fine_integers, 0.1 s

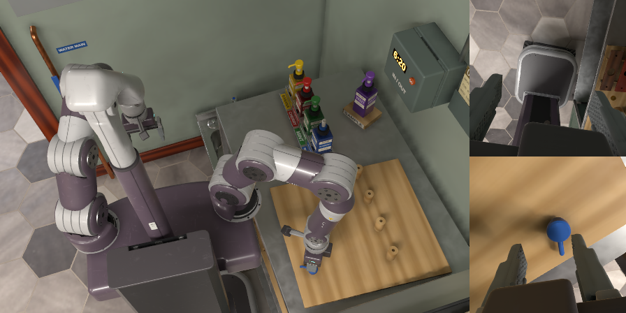R -46 -382 72, 1 0 -100, -90 44 -1, 50. L 410 47 218, 0 0 -100, 0 -100 0, 94. Base. Camera -564 -153 1511, 54 -4 -84, -19 -98 -8
-4569,-38159,7228,-16560,26595,-130,5035,40976,4705,21794,-31407,0,30,9400,0,0,0

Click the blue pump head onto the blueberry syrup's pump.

-5992,-37777,6546,-16364,26826,-9,5035,40960,4685,21802,-31396,0,20,9400,22,1,0
